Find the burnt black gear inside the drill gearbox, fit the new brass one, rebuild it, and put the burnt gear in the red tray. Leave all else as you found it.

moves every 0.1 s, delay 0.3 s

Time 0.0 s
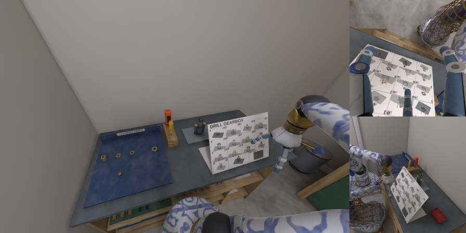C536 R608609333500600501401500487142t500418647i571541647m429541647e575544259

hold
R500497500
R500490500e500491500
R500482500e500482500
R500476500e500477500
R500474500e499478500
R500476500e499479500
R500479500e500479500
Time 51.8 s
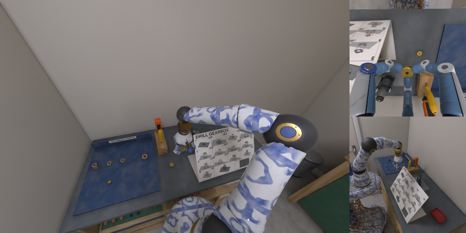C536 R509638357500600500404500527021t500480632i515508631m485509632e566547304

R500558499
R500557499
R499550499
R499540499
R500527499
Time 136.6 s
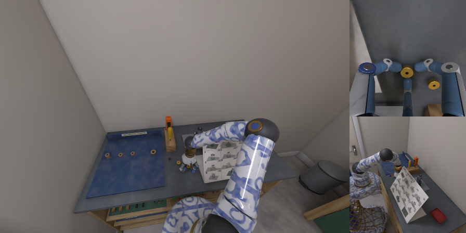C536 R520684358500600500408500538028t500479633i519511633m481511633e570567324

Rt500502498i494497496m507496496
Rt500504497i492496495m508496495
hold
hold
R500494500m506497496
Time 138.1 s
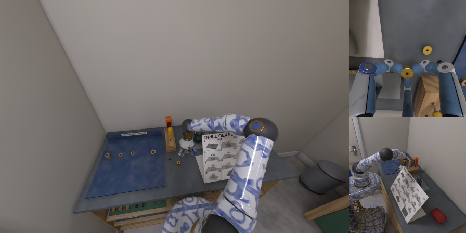C536 R516665377500600500404500528021t500480631i516508632m485508632e569567326

R518470542501490500500
R529472536501490500500
R539475528501490499500
R546477522501491499500
R550479517501492499500
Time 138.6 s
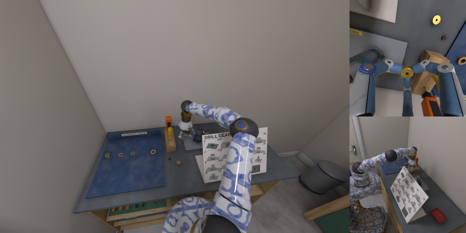C536 R517650401499600499401499511021t500480631i516508632m485508632e563574334

R552482515501492500500
R552486514500492500500
R544501512500493499500
R531523508500495499500
R517535505501497499500
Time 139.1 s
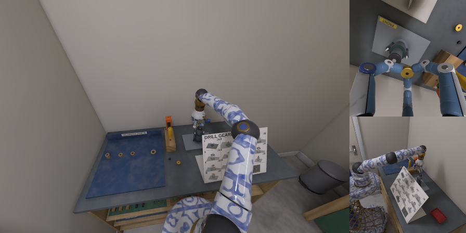C536 R541638412499600500400499495021t500480631i516508632m485508632e566577334

R506531502
R501519500
R499509499
R500502500
hold
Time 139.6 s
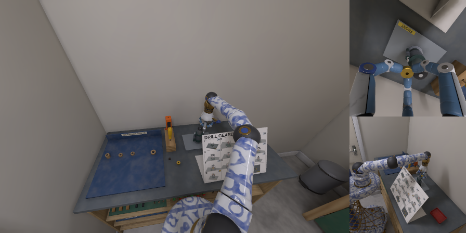C536 R555648416500600500401500487021t500480631i516508632m485508632e570585336

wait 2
R500500500
R499502500
R498504500
R499505500
R500505499
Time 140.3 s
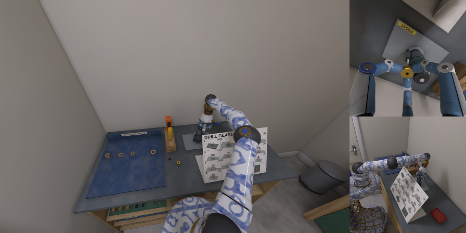C536 R555650416500600500401500487021t500480631i516508632m485508632e571585336

R500505499
R500505500
R500505500
R500505500
R500505500
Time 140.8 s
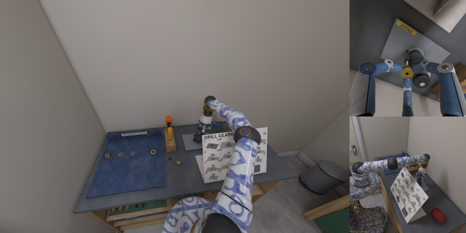C536 R554653416500600500401500487021t500480631i516508632m485508632e571586336

R500505500
R500505500
R500505500
R500505500
R500506500
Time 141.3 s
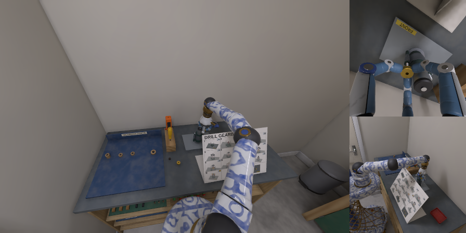C536 R554656416500600500401500487021t500480631i516508632m485508632e572587336

R500505499
R500505499
R500505500
R500504501
R500502500
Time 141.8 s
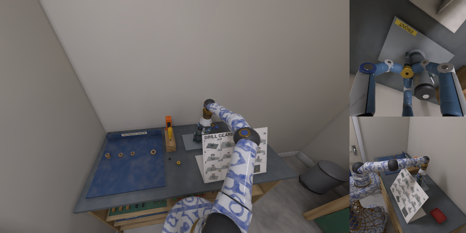C536 R554659416500600500401500487021t500480631i516508632m485508632e572589336

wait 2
Rt500502499i495497497m504497497
Rt500501500i498499499m501499499
Rt500499500i501500500m500501500
Rt500499500i501501500m499501500
Rt500498500i502501500m499501500
Rt500497500i502501500m498501500
Rt500495500i505503500m495503500
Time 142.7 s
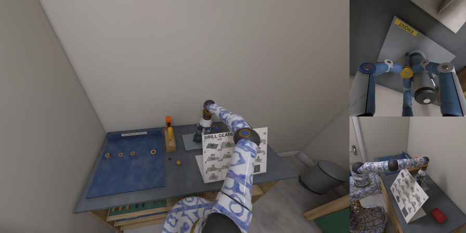C536 R554660416500600500401500487023t500479631i516508632m484509632e572589336

R500500500t500497500i505503500m495503500
Rt500499501i504503501
Rt500500501
R500498500
R500490500
R500478500m500501501
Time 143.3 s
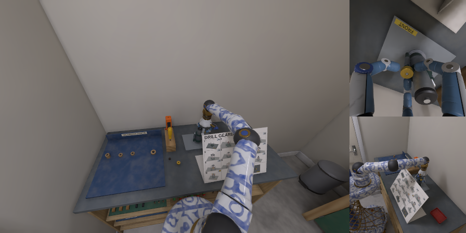C536 R554661416500600500401500487035t500474632i522512632m478512632e572589336

R500464500
R499453499499500500500
R498447498
R496446496499501500500
R487451487500504500500
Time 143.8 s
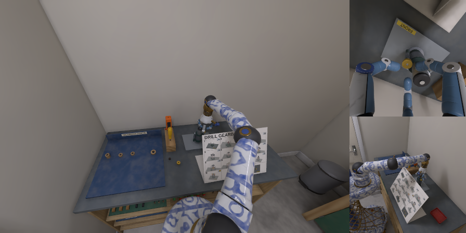C536 R554650416500600500401500487036t500474633i523512633m478513633e571586336

R478459477500507500500
R470469468500509500500e501467477
R466478463499511500500
R463482461499512500500
R463483461499511501500
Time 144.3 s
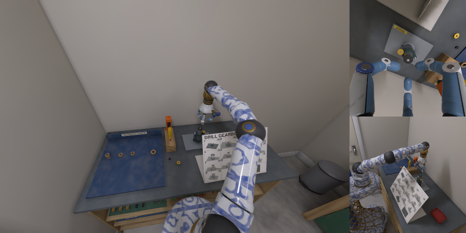C536 R548625409500600501400500494036t500474633i523512633m478513633e567574332

R463483461499511501500
R463483461499511501500
R463483461499512500500
R463483461498512501500
R463484461498512501500
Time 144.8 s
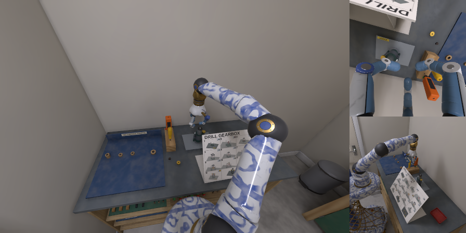C536 R529615389500600501401500514036t500474633i523513633m478513633e567558318

R464488462499511501500
R469507467499509500500
R476527475499507501500
R486544487499504501500
R495552495
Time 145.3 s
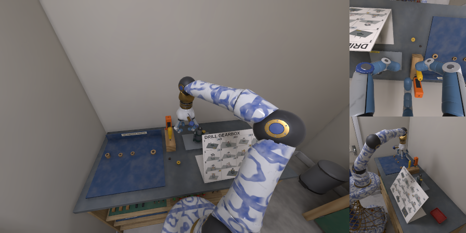C536 R510608370500600501406500534036t500474633i523513633m478513633e560545306

R499555499
R500556500
R500556500
R500556500
R501555500e499515522
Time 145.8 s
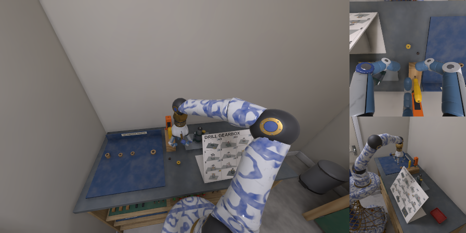C536 R505632365500600499408501538036t500474633i523513633m478513633e559546308

R500554500e497517522
R500553500e496519523
R500550500
R500539500
R500527499
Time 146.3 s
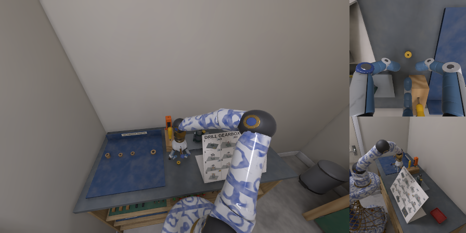C536 R505661365500600499408501538036t500474633i523513633m478513633e559555320

R500514499
hold
hold
hold
R499505501e504507504
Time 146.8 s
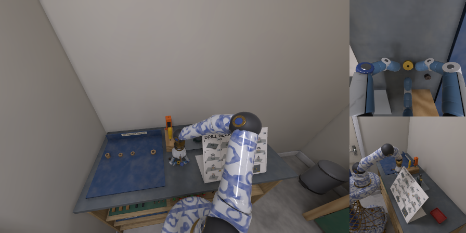C536 R505676365500600499408500538036t500474633i523513633m478513633e557563329

R498511502e507514509
R499514502
R499513501501500501500
R499510500e502508505
R500507500e504509504
R501504500
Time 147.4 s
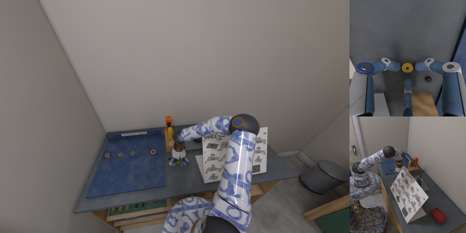C536 R504680365500600499408500538036t500474633i523513633m478513633e559568331

hold
hold
Rt500503500i497499500m503498500
Rt500505500i495498500m505497500
hold
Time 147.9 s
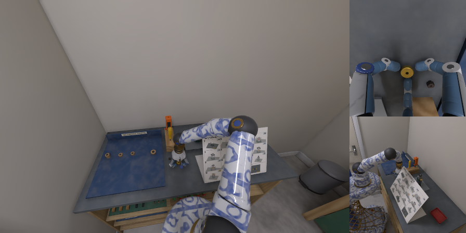C536 R504684365499600500408499538036t500474633i523513633m478513633e560570333

Rt500504500i495497500m505497500
Rt500503500i496497500m505497500
Rt500503500i496498500
R500500500t500499499i498499498m502499498
Rt500501498i496498497m504497496
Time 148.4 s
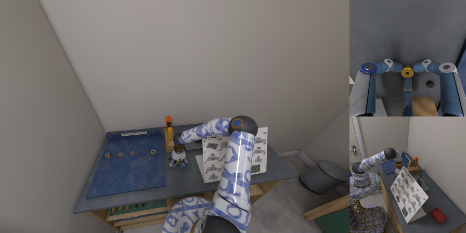C536 R504684365499600500408499538024t500480633i517510633m483510633e560570333

Rt500503497i493496495m507496494
Rt500505498
Rt500504498m506497497
hold
R500498501500501500500
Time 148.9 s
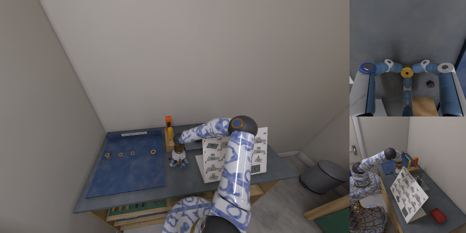C536 R504684365499600500408499538021t500480632i516509632m485508632e560570333

R502490503500502500500
R505480507500503500500
R510467513500506500500
R514458519500509500500
R516453523499510500500
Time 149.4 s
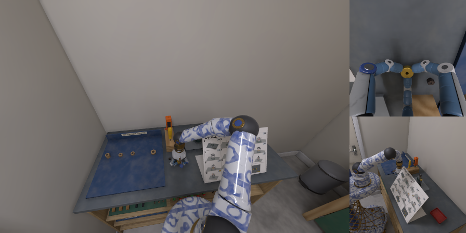C536 R505681366499600500408499540021t500480632i515509632m485508632e560570332

R518453526499511500500
R520456530500511500500
R522459533500511499500
R524463536500511499500
R526467539500511500500
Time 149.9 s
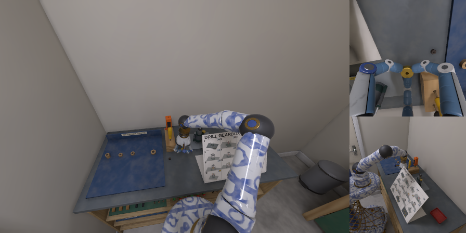C536 R513659377499600500416499555021t500480632i515509632m485508632e565563325

R529472541500512500500
R530476543500511499500
R530480544500511499500
R529488543500511499500
R523510534501508500500
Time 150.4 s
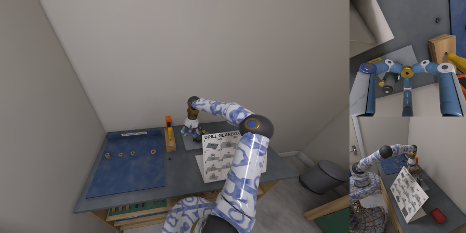C536 R526641396499600500429499570021t500480632i515509632m485508632e565564325

R515531522501505499500
R507535511501503499500
R502528504
R500516500
hold
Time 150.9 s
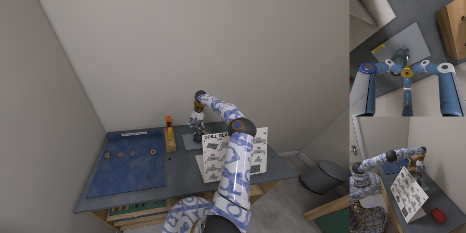C536 R537645413499600499439500579021t500480632i515509632m485508632e562575335

hold
hold
R500501501
R500503501
R500504501
R500505501
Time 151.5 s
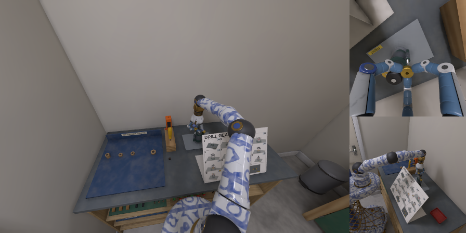C536 R537650413500600500440500580021t500480632i515509632m485508632e563578336

R499505500
R499505500
R500505500i495496497m505496497
R500505500
R500505500
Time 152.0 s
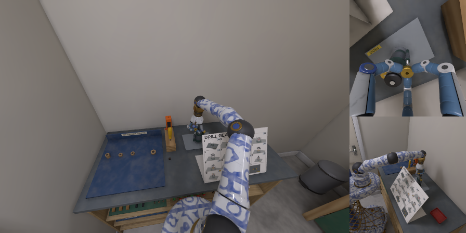C536 R537652414500600500440500580021t500480632i515509632m485508632e562579337

R500505500
R500505500
R500505500
R500505500
R500505500
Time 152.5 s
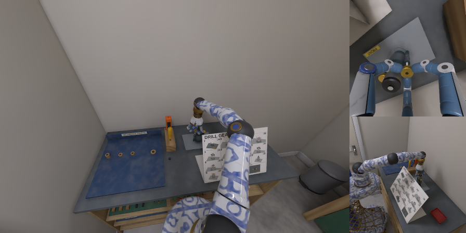C536 R537655414500600500440500580021t500480632i516508632m485508632e563580337

R500505500t500503498i497498498m503498498
R500505500
R500506500
R500505500
R500503500
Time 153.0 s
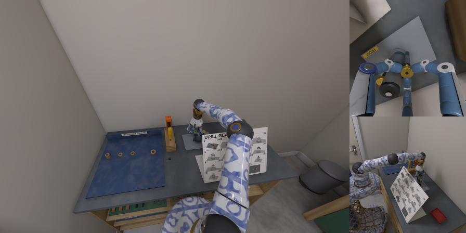C536 R537658414500600500440500580021t500480632i516508632m485508632e563581338

R500501500
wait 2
Rt500502499m502498499
Rt500501500i499499500m501499500
Rt500499500i501500500m499500500
Rt500499500i501501500m499501500
Rt500498500i502501500m498501500
Rt500497500i502501500m498501500
Rt500495500i505503500m495503500
Rt500497500i504503500m495503500
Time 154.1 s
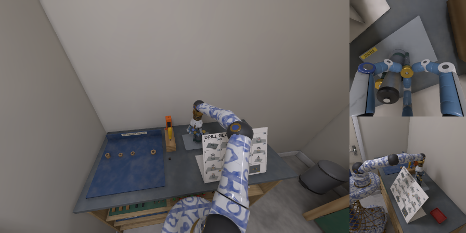C536 R537660414500600500440500580024t500478632i517508632m483509632e563582338

Ri503503500m496503500
hold
Rt500499500i502502500m498502500
R500496500t500494501i506504501m494504501e497495499
R500492500t500491506i511507508m489507508
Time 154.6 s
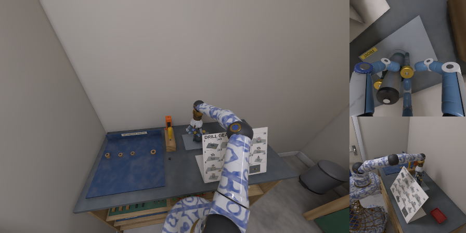C536 R537660414500600500440500580035t500474632i522512632m478512632e563582338

R500490500t500485514i514509514m486509514
R500491500t500492510i504502503m496502503
Rt500498501i501501501m499501501
R500498500t500497503i504502504m496502504
Rt500490503i511506506m489506506
Rt500484503i514508504m486508504
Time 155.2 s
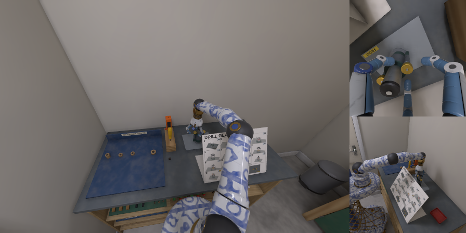C536 R537657414500600500440500580065t500460644i535520643m465520643e562580338

Rt500487501i510506501
hold
hold
Rt500498500i502501500m498501500
R503499500500504500500t500495500i505503500m495503500
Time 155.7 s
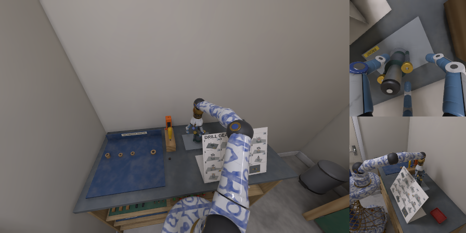C536 R537656414500600500440500580090t500447646i546527646m454527646e562580338

R506499500500508500500
R509500501500512500500
R511500502500516500500
R513500502500518500500
R514500502500519500500
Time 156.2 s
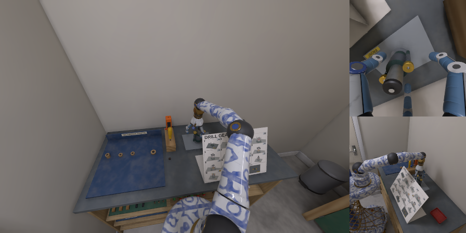C536 R539656414500600500444500583103t500440647i552530646m448530646e563580337

R514500502500519500500e507506500
R512500502500517500500e506506501
R510500502500513500500e503503500
R505500499500509500500e501499499
R495500489500505499500e504492494
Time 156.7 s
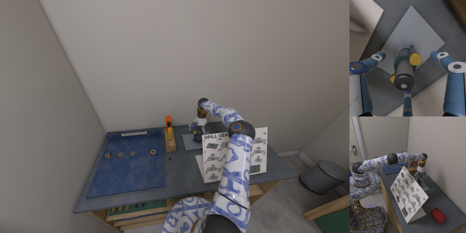C536 R545656415500600500473500596106t500439647i553531646m447530646e565580337

R488499480e507485488
R493499479500500500500e509485487
R501499483
R502500483m502496501
R495500482m504493501
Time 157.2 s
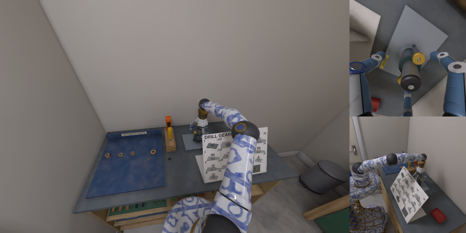C536 R545656411501600501487500599106t500439647i553531646m447530646e567578334

R486499487m507490502
R482499492m512490502
R492500489m516493502
R507500486m514498501
R520499498m504502500
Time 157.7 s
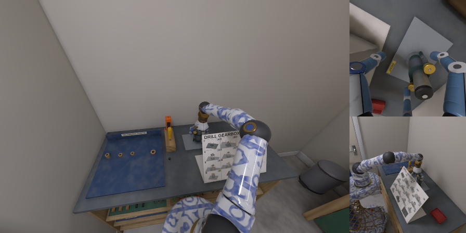C536 R543656404500600500487500599113t500439647i553531646m436532645e570573329

R522499516m498504500
R514501522m496504500
R504501518m496503500
R503499515
R506500516i497503500
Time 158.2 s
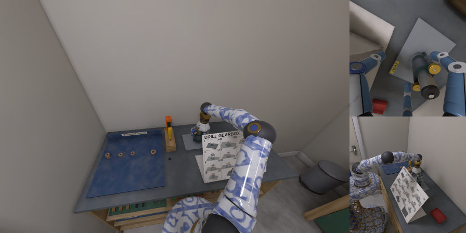C536 R547656403500600500487500599103t500439647i553531646m451527647e572572328

R513500513i495502501
R517500509i491501501
R509500511i488500502
R494500514i487497502
R473500502i494498501
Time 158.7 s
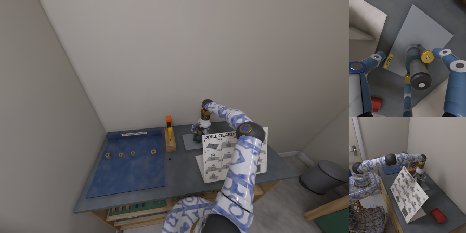C536 R550656410500600500486500599110t500439647i561531645m447530647e570578333

R465500484i501499500
R484499479i503499499
R506499484i503500499
R509500483
R499500479m503493501
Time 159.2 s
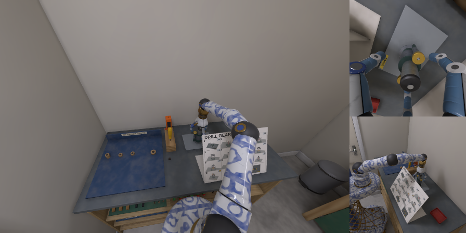C536 R544657412500600500487500599104t500439647i549531647m447530647e567579335

R484499485m506491501e497489495
R477499493m511489501e490493501
R488499491m515493501
R505500484m514499501
R512500485m504502501
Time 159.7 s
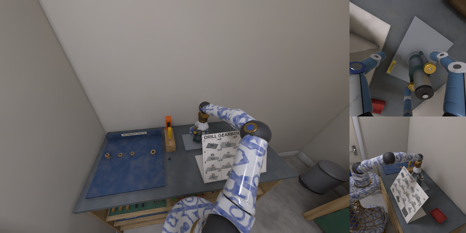C536 R543657404500600500487500599112t500439647i552531646m437533645e570573330

Rm498504500
Rm496504500
hold
R504499501
R519499511
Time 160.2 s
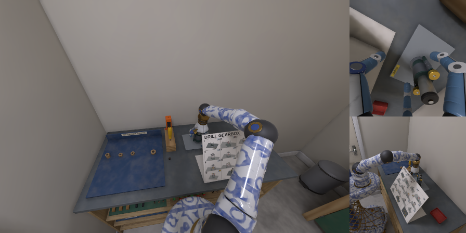C536 R543656398500600501487499599103t500439647i552531646m450528647e571569326

R531500521
R518501521
R495500515
R491500517i499504500
R502500521i501506500
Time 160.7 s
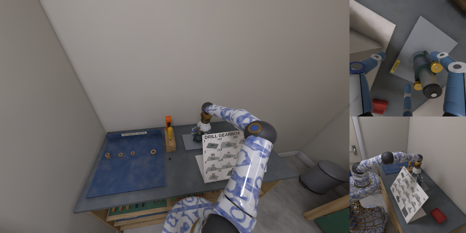C536 R550656402500600500487500599105t500439647i552531646m448530646e573573327

R517500515i498509500
R524500507i492508501
R512500509i489502502
R491500514i488497502
R468500504i496497501
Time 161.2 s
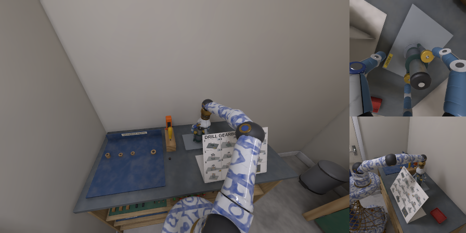C536 R551656410499600500486500599111t500439647i563530645m448530646e570578333

R462500486i500497500
R483499479
R506499484
R509500483
R499499478i501500500m503494501
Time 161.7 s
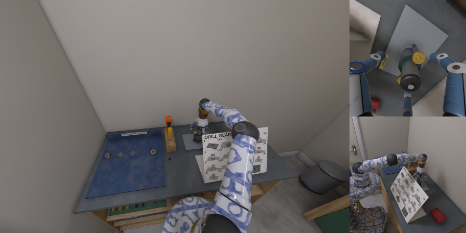C536 R544656412500600500487500599105t500439647i551532647m448530646e567579335

R484499485m505491502
R477499493m510490502
R488500491m514493502e497491497
R509500485m514499501
R531499497m504502500
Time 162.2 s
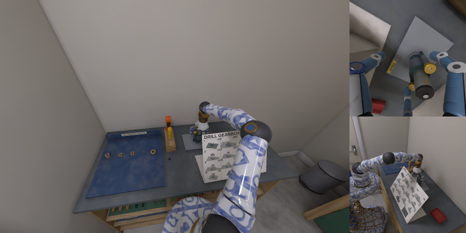C536 R544656404500600500487500599112t500439647i552531647m437533645e570573329

R537499515m498504500
R517501520
R495501515m497503500
R491500517i500504500
R501500521i500505500
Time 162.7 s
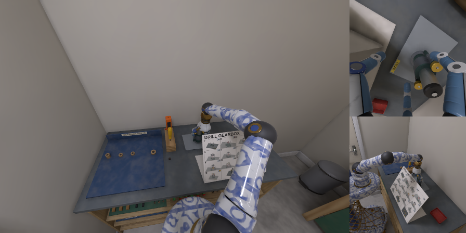C536 R550657403500600500487500599103t500439647i553531647m450528647e573573327

R516500514i500506500
R523500506i494507500
R511500509i491501500
R491500514i489496501
R469500503i497497500
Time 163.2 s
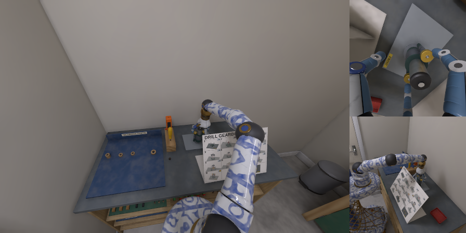C536 R551657411500600500486500599110t500439647i560532646m448530647e570579333

R463500485i500497501
R482499480i502498500
R505499484
R509500483m502495500
R499499478m503493500
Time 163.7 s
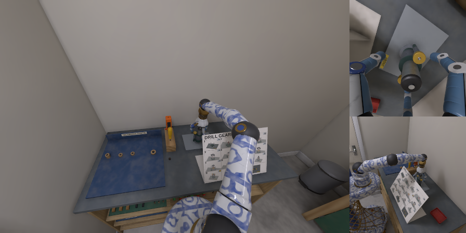C536 R545657412500600500487500599105t500439647i551532646m448530647e567579335

R484499485m506491501
R477499494m511490502
R488500491m514493502
R509500485m513500501e507489487
R531499497m504503500
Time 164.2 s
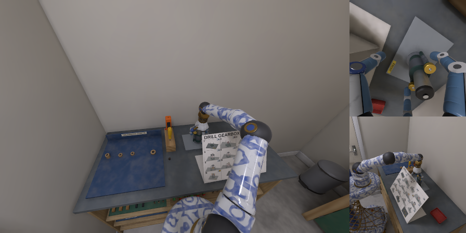C536 R543657403500600500487500599112t500439647i553531646m437532645e570573329

R537499515m498504500
R517501520m496504500
R495501515
R492500517i499504500
R502500521
